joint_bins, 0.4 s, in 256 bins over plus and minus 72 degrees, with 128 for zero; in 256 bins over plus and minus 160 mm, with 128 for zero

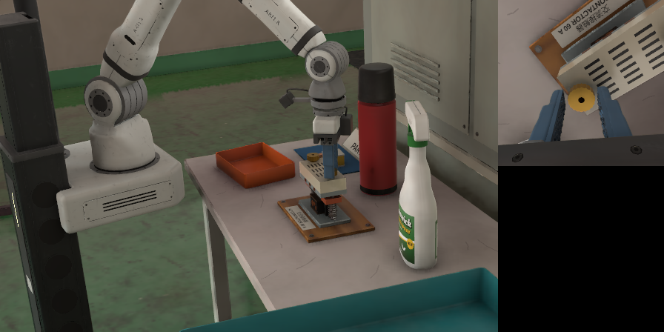R joints 55 30 103 0 47 -13, 361 -430 932, -1 1 -100, 67 75 0, 33. Torso joints 481. Camera -471 -1783 1553, 40 84 -36, 89 -46 -8

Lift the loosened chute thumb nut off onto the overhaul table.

128 128 129 128 127 214 76 128
